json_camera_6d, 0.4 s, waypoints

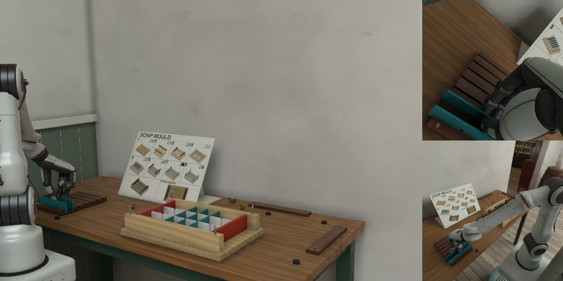R -608 226 1833, 2 99 16, 57 -14 81, 0, tips 21 54 176, 33 75 178, 9 76 177, -14 58 93, -30 56 84. Base. Camera 558, -2 -99 -16
{"arm": {"position": [-0.608, 0.226, 1.833], "rotation": [-0.820, -0.078, 0.567, 0.572, -0.144, 0.808], "gripper": 0.000, "thumb": [0.021, 0.054, 0.176], "index": [0.033, 0.075, 0.178], "middle": [0.009, 0.076, 0.177], "ring": [-0.014, 0.058, 0.093], "little": [-0.030, 0.056, 0.084]}, "base": [0.000, 0.000, 0.000]}

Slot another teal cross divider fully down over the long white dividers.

{"arm": {"position": [-0.608, 0.217, 1.832], "rotation": [-0.820, -0.078, 0.567, 0.572, -0.144, 0.808], "gripper": 0.001, "thumb": [0.025, 0.086, 0.163], "index": [0.030, 0.058, 0.171], "middle": [0.008, 0.062, 0.169], "ring": [-0.014, 0.058, 0.086], "little": [-0.029, 0.057, 0.078]}, "base": [0.000, 0.000, 0.000]}
